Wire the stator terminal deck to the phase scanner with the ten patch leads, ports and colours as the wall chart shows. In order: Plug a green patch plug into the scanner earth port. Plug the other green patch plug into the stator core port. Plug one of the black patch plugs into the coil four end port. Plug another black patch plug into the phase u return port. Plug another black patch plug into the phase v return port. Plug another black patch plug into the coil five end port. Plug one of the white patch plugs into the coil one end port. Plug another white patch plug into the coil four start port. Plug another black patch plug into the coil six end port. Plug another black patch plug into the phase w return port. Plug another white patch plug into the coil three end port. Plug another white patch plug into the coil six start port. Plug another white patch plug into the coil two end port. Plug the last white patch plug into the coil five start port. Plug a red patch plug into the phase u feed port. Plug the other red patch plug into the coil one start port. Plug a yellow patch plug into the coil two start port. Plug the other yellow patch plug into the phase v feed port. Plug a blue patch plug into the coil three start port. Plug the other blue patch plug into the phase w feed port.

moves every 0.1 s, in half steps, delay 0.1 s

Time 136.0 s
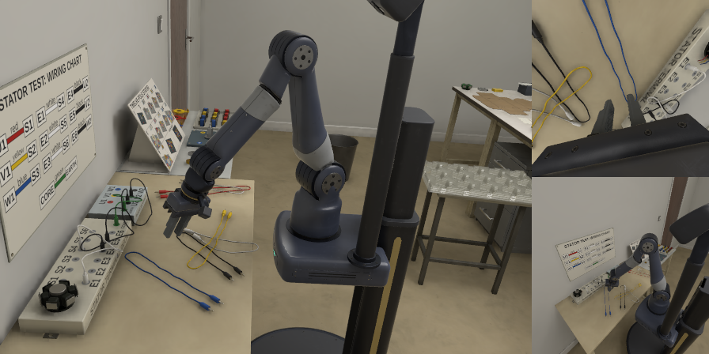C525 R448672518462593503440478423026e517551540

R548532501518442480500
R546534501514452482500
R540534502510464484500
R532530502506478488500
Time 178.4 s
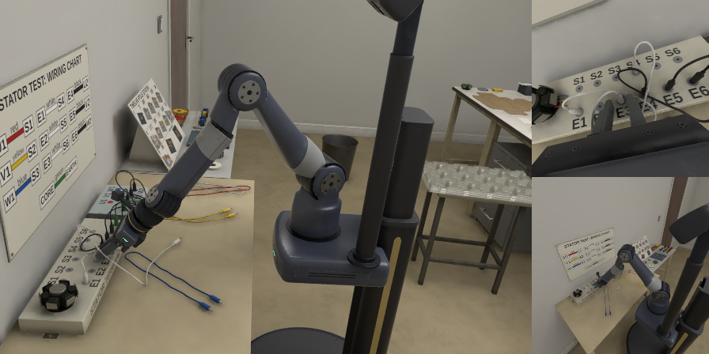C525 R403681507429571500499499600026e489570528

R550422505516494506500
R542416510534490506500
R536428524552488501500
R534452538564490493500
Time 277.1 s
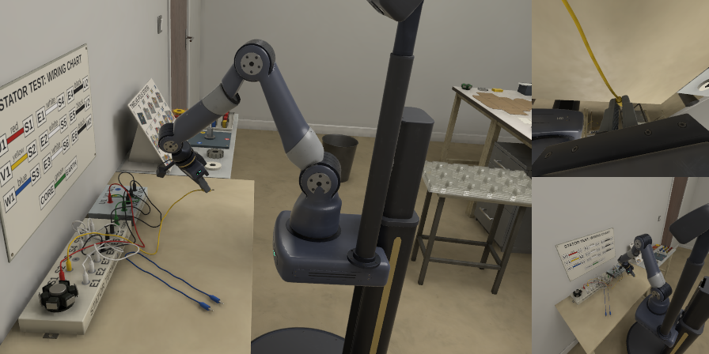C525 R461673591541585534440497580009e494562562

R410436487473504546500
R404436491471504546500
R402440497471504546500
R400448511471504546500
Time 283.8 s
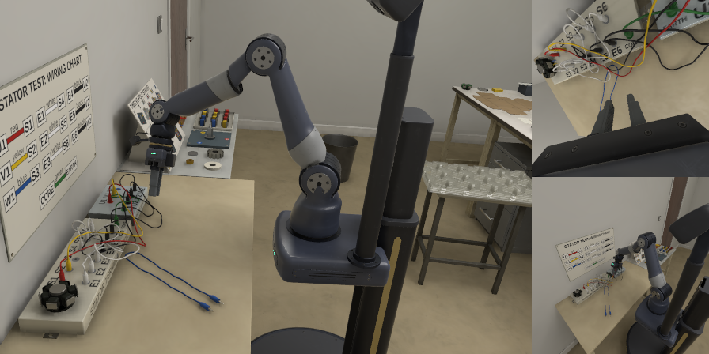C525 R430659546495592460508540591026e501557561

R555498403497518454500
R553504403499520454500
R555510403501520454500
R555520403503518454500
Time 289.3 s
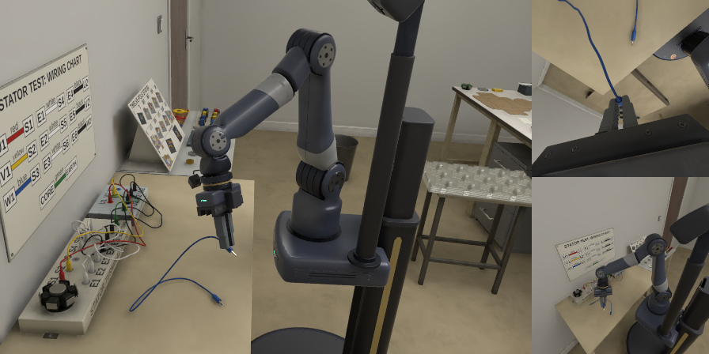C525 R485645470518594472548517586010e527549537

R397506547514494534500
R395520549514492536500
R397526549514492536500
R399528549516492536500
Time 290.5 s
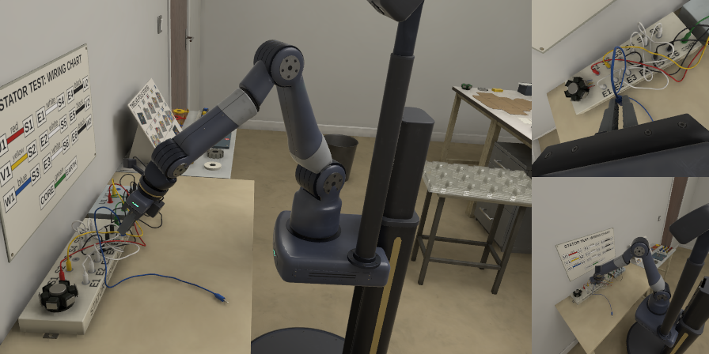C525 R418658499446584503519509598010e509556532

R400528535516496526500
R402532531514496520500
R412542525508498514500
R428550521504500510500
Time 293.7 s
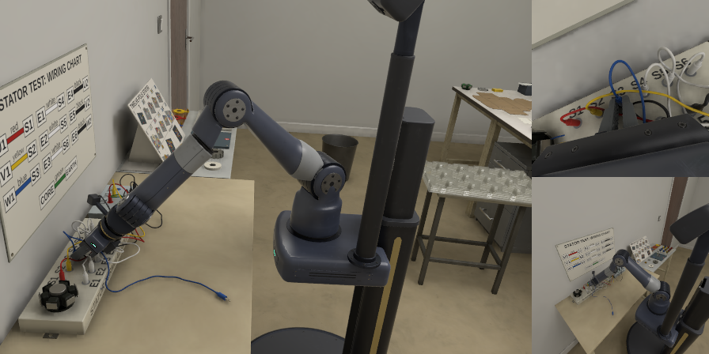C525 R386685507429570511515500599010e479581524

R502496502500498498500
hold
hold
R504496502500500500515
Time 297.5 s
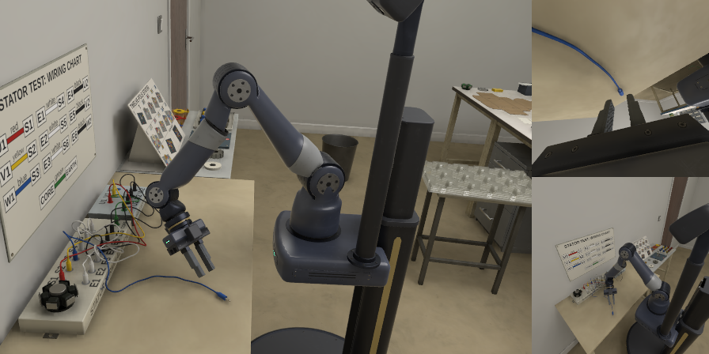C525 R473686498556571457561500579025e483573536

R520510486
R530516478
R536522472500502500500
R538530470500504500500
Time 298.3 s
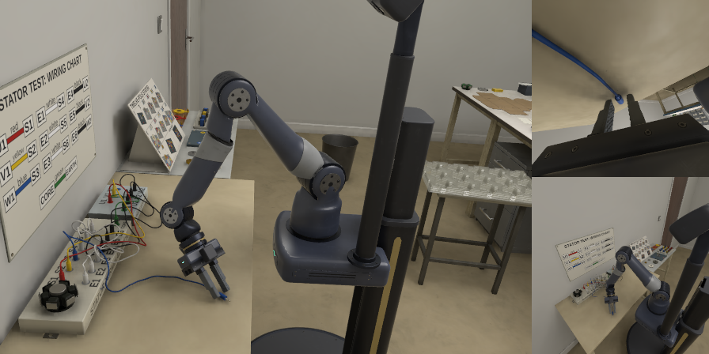C525 R483696490555571456563500578025e482576529

hold
R502504500500500500475
hold
hold
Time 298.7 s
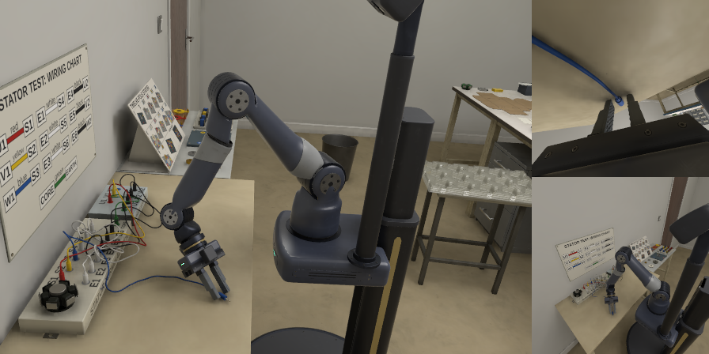C525 R483696489555571455563500578022e482577528

R502504502
hold
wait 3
R500488506
R498470510
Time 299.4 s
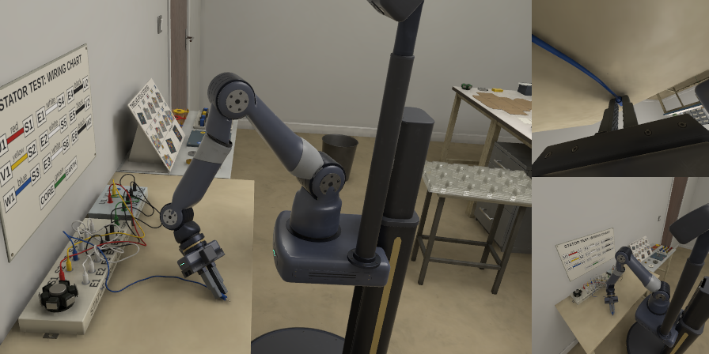C525 R483696489555570455563500578010e481577528

R494444518
R492424526500500502500
R492410534498498506500
R494404538496496510500
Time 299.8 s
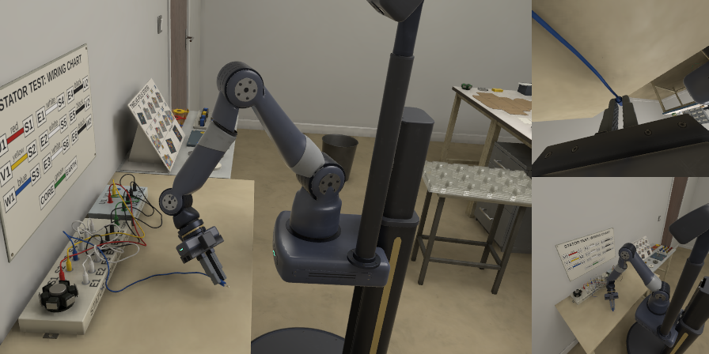C525 R482685493554571456563500578010e488569533

R494402544496494514500
R493406548496492518500
R491410550496490524500
R485412556496490528500
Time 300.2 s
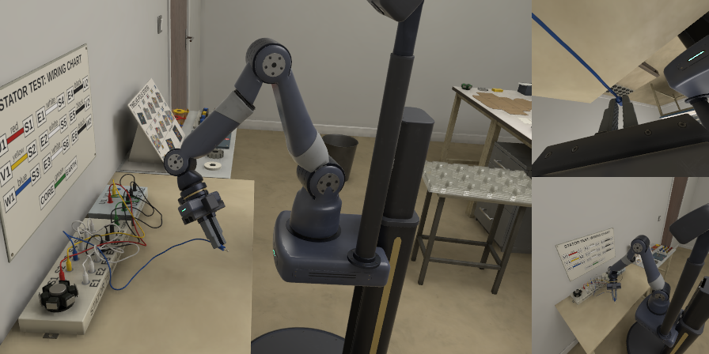C525 R480667501549575455560508580010e505556543

R479420564496488530500
R471428572496488532500
R463438580496488532500
R455448586498486532500
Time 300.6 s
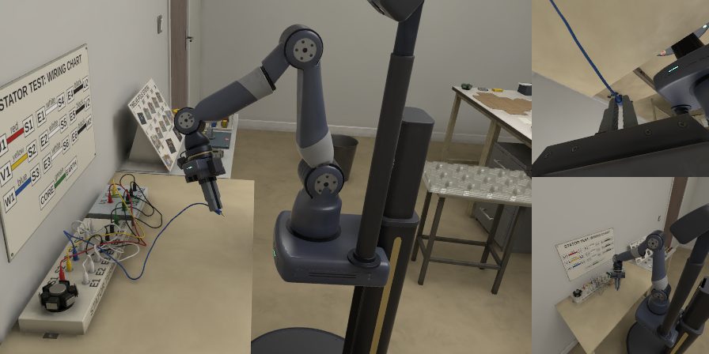C525 R475646516533583456548525584010e524548551

R451458587500486532500
R447466587500486532500
R443474589500486532500
R441478591500486532500
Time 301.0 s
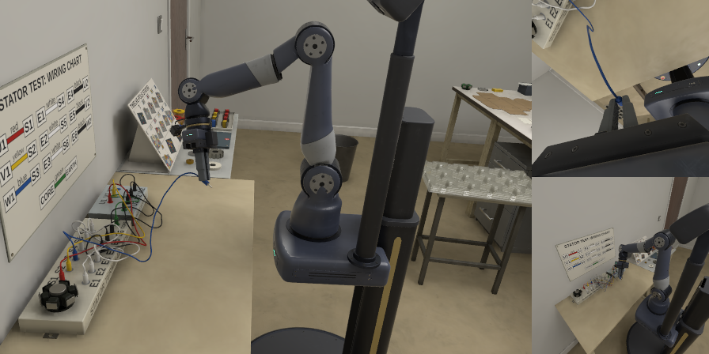C525 R465636535516589457532537587010e531547555

R441482591502486532500
R439486593504484532500
R437492593504484532500
R435496593504486534500
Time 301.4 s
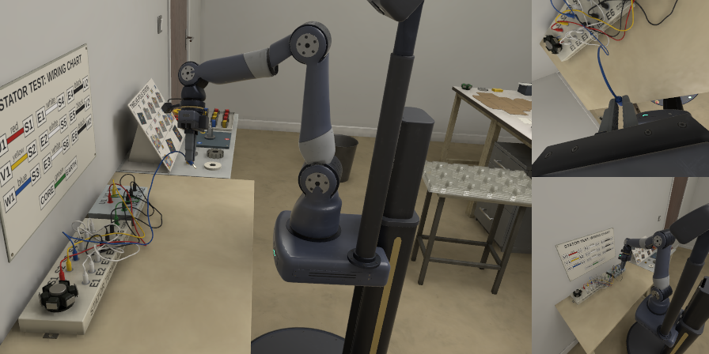C525 R452632555499591458512542590010e528547559

R437498591506486534500
R437502591506486532500
R435508593506486532500
R437514593508488532500
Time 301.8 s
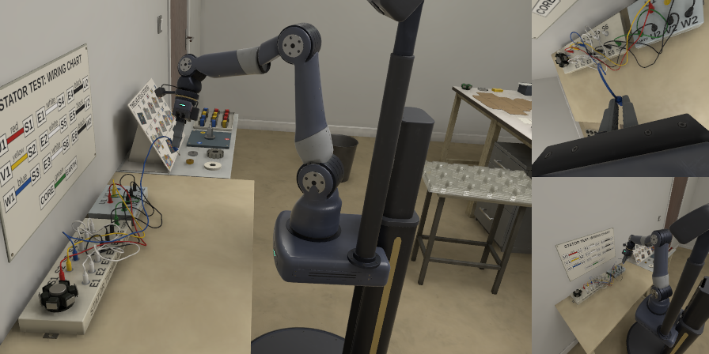C525 R440630572484590460494540592010e521550565

R439522591510488532500
R441532587510488532500
R443546583510488534500
R449556575510488532500
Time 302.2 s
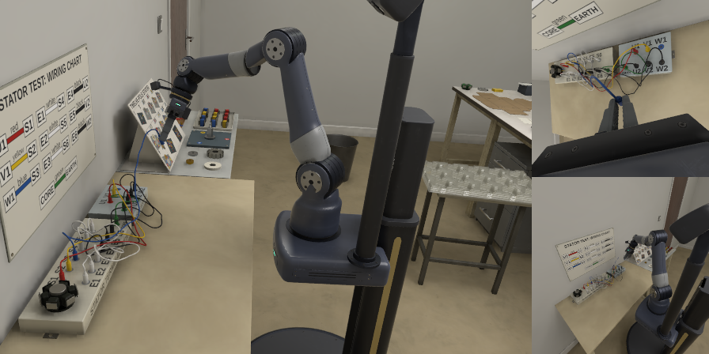C525 R424635595465586463474530592010e512555575

R449566571512488532500
R449574561512488530500
R441576549510490528500
R432572535510494524500
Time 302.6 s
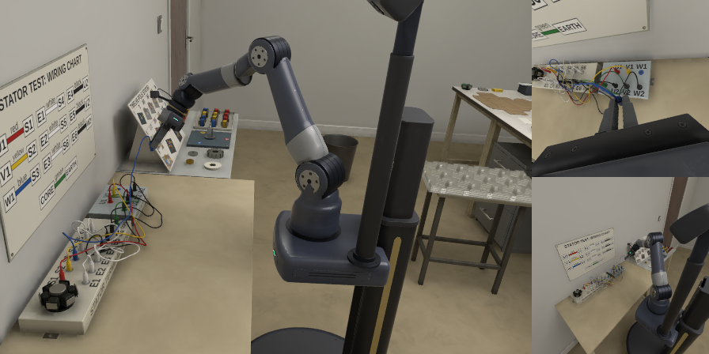C525 R413649611449579465460515590010e503563587

R418564511510496520500
R412556487506496516500
R416558477504496510500
R432560475504498506500
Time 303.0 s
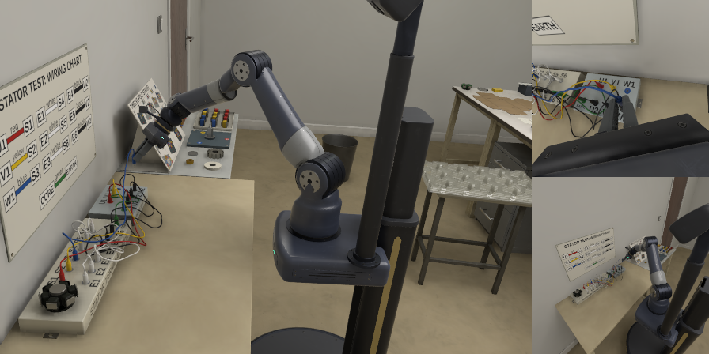C525 R399661615440573466454503589010e490575593

R456558480502500504500
R478550488
R492538494
R498524496
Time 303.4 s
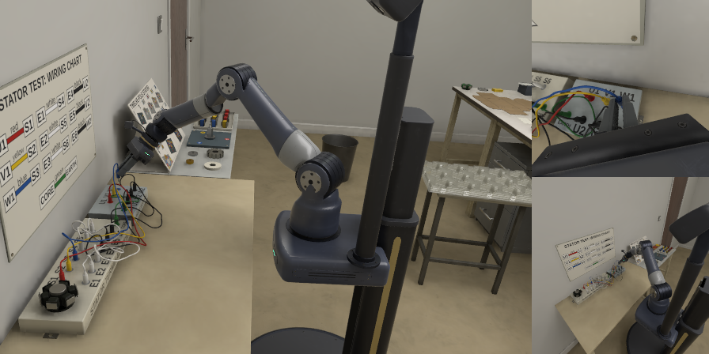C525 R386675611438571467453500588010e482585594

R500512496
hold
R502500498
hold
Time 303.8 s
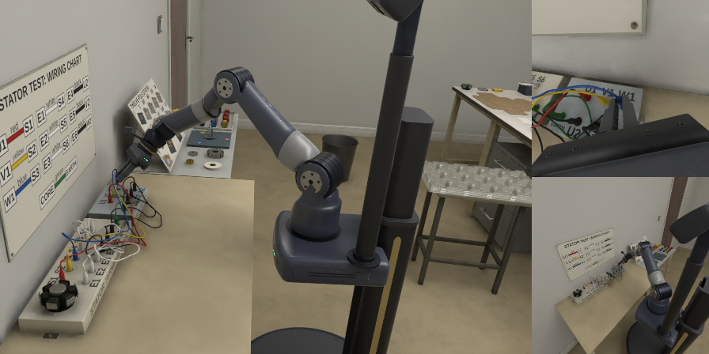C525 R385678610438571467453500588010e480587594

hold
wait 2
R502500498
hold
hold
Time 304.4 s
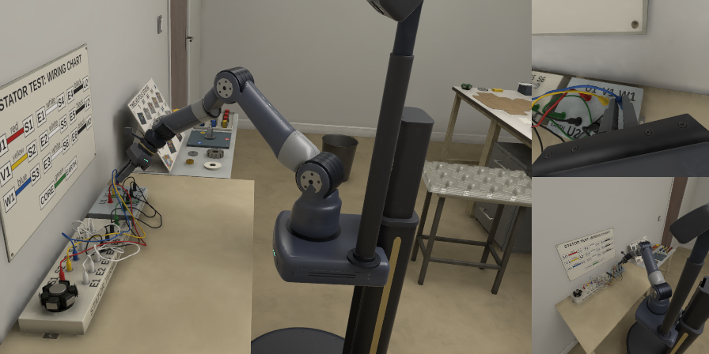C525 R385679610438571467453500588010e480587594

hold
R502502502
R502508502
R502510502
R502510500
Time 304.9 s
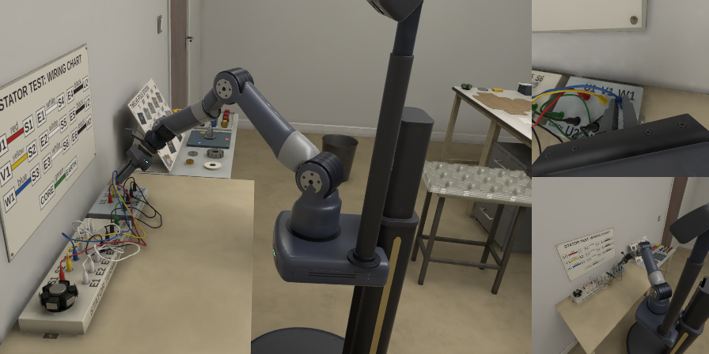C525 R385680610438571467453500588010e480588594

R502510500
R502510500
R502508498
hold
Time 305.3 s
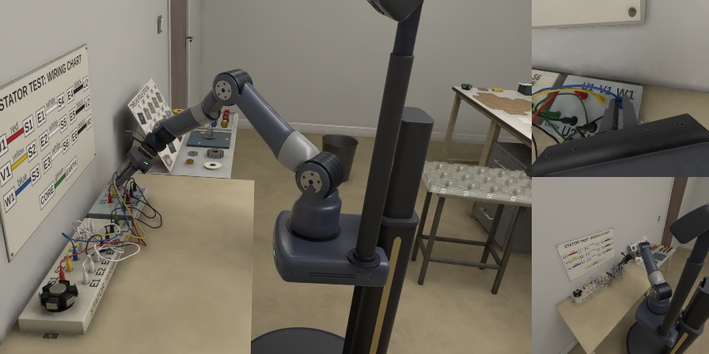C525 R385682610437571467453500588010e479589595

hold
R502512498
R502522498
R502526498
R502528498
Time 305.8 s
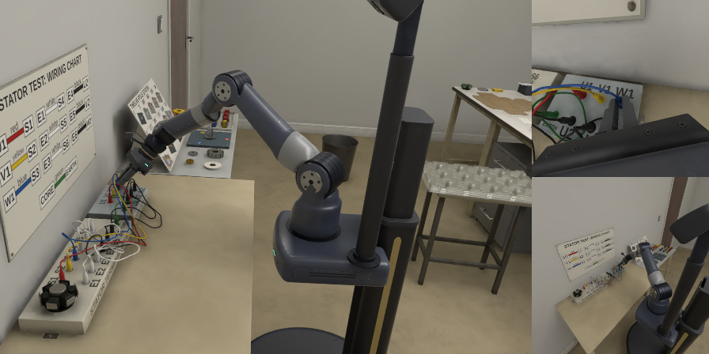C525 R385683610437571467453500588010e479590595

hold
hold
R502506498
R502498498
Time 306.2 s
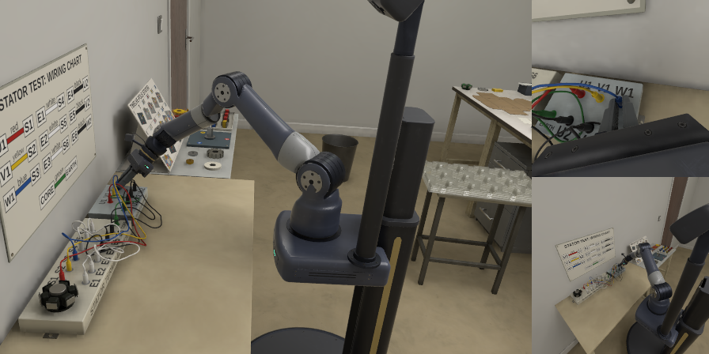C525 R385685610437570467453500588010e478591596

R502496498
hold
hold
R502494498500500502515
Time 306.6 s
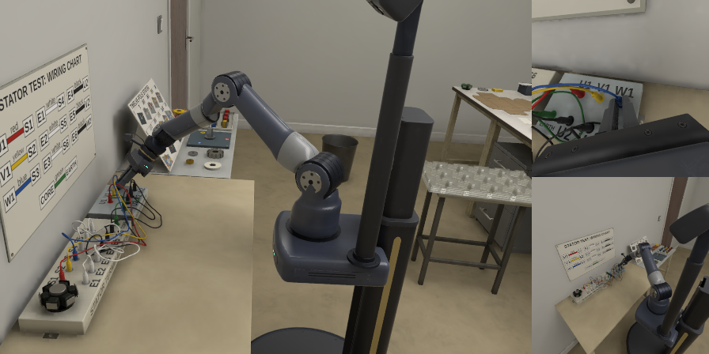C525 R385685610438571467453500588010e479591595

hold
R504498500500500500500
hold
R508494502
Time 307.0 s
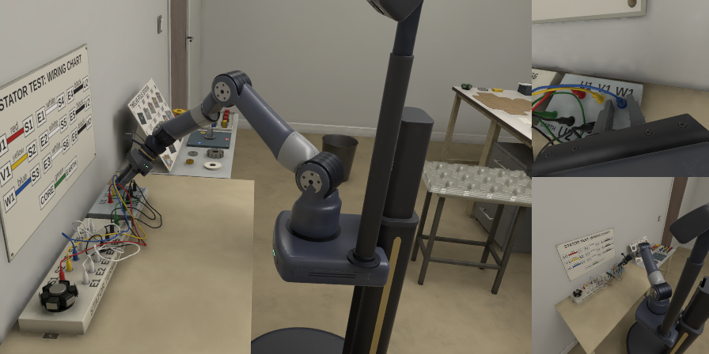C525 R385684610437571467453500588025e479590595

R516484506
R528470512
R538454518
R542434522502502500500
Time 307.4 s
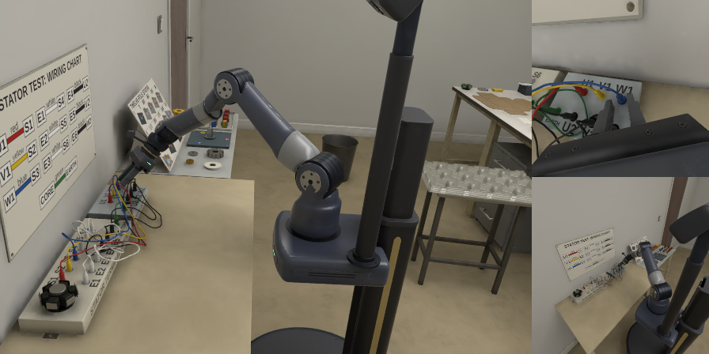C525 R387682611438571467453500589025e481587595

R544420522504508500500
R540422500504514494500
R538436466506520484500
R537458436506524478500
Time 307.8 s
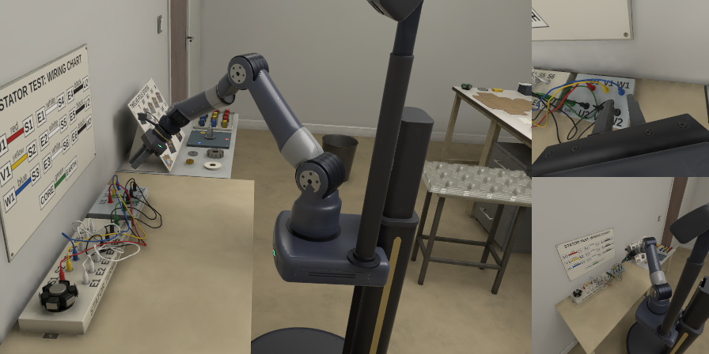C525 R396667616436572472458498591025e491574592

R537474418508528476500
R535482412510528480500
R531478414510526488500
R529472414510526496500
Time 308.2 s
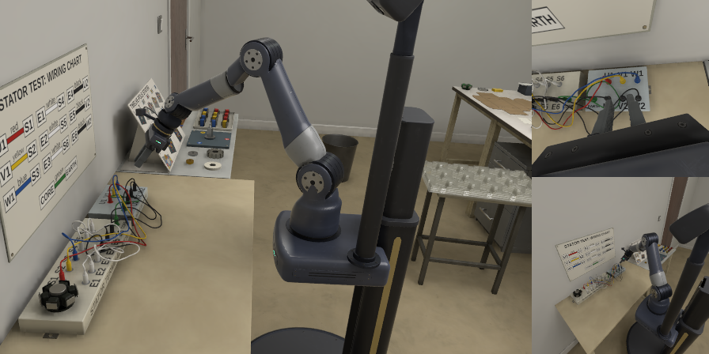C525 R404659601444582487475498597025e500561576

R527466416510524504500
R525462414506520512500
R523462414502518518500
R525466410496514520500
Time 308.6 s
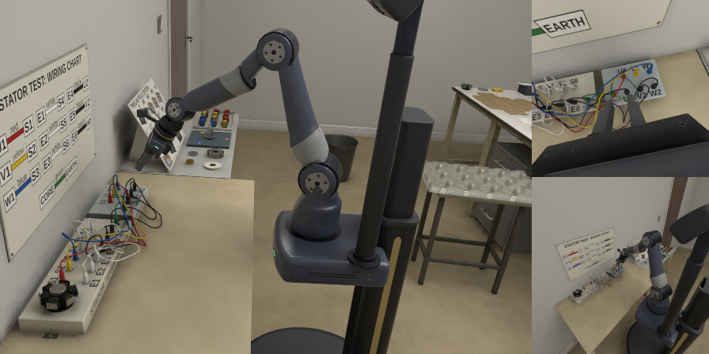C525 R410652580442582505496491599025e510553562

R527476408492508520500
R527492412490504516500
R529510418488500508500
R527522432490496502500
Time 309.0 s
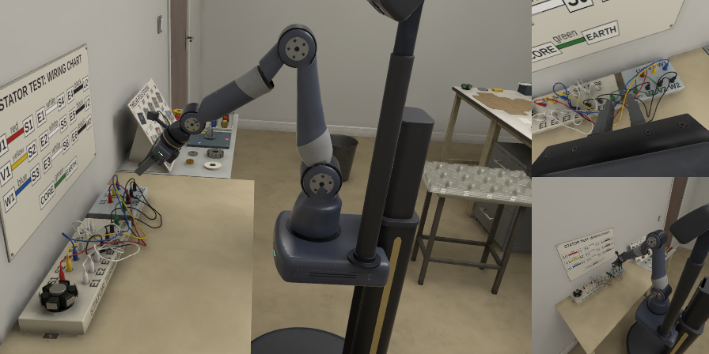C525 R416646560432573506504495600025e521549555

R523526450494494498500
R516524468498494496500
R512520480498496496500
R506512490
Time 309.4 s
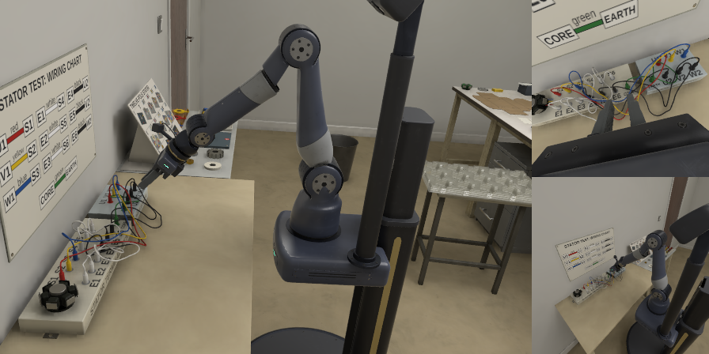C525 R421651549432573501501500600025e521549552

R502506494
R502502498
R502500500
hold
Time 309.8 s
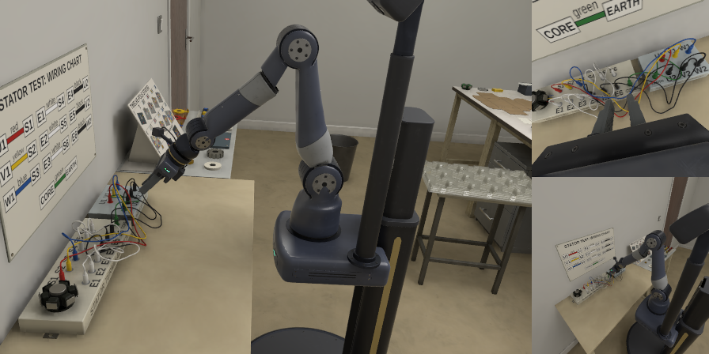C525 R422653547433574499499500600025e520549552

hold
hold
hold
R500500502
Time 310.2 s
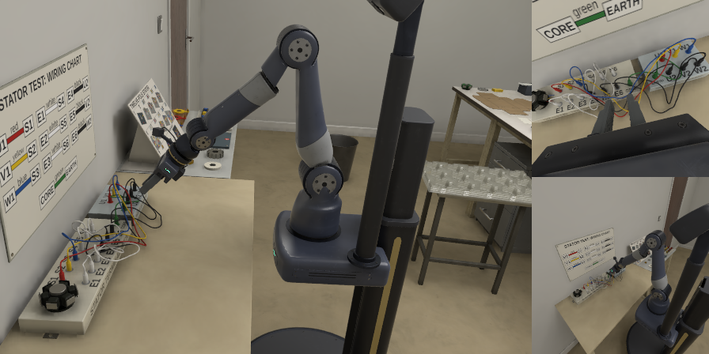C525 R422653547433574499499500600025e520549552

hold
R500500502
hold
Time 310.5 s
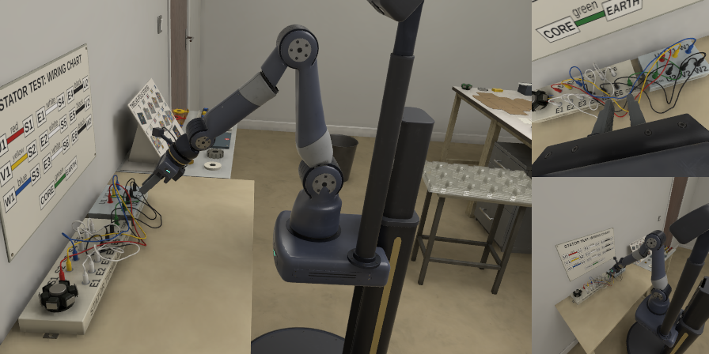C525 R422653547433574499499500600025e520549552

hold
hold
hold
hold
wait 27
done
